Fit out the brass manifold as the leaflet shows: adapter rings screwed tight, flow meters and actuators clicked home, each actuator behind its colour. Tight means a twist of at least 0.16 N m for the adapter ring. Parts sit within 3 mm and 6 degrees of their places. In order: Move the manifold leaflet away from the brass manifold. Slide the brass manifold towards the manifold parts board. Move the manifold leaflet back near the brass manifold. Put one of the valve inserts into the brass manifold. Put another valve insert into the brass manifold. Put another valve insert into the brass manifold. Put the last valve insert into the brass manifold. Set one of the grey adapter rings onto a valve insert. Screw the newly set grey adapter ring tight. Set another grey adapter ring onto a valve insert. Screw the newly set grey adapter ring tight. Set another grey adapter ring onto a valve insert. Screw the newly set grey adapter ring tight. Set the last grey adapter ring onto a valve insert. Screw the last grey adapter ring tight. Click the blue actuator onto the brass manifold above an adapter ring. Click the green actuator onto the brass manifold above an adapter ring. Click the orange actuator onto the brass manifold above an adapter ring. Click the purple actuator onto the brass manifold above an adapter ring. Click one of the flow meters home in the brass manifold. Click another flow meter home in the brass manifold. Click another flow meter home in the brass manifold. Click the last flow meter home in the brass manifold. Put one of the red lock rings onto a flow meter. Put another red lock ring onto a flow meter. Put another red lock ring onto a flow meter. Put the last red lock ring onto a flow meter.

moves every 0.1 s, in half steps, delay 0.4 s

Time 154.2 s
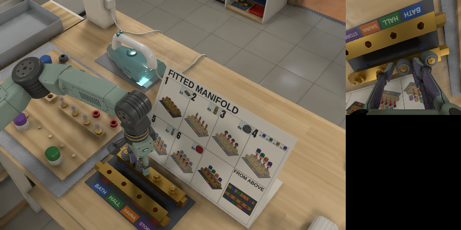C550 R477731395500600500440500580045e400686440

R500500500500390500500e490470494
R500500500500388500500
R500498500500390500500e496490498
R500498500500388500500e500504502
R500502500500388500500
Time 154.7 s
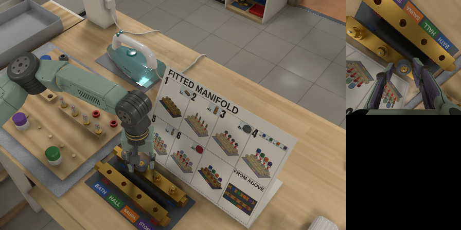C550 R477731396500600500400500495045e399681439

R498500500500390500500e498498500
R498498500500388500500e500504502
R500500500500388500500
R500500500500388500500e500498500
R500500500500390500500e500504502
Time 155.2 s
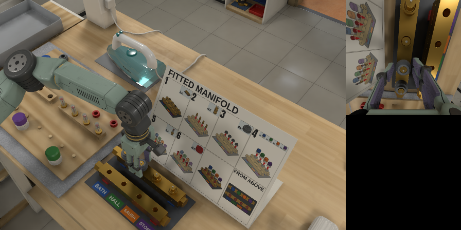C550 R477731396500600500450500413045e398677438

R500502500500388500500
R500500500500390500500e500498498
R500498500500386500500e502504500
R500500502500388500500
R500500500500396500500e502506502
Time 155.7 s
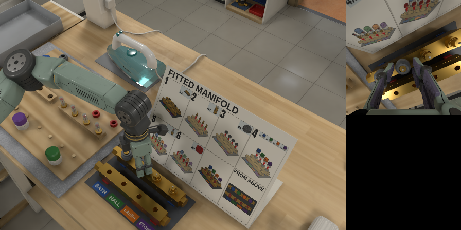C550 R477731395500600500546500411045e398677439

R500500498500434500500
R500502500500474500500e504514504
hold
R500500500500500500479
hold
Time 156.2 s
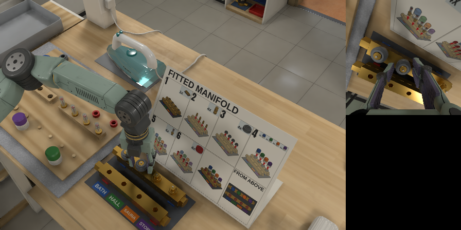C550 R477730396500600500599500488045e398677438

hold
hold
hold
hold
hold
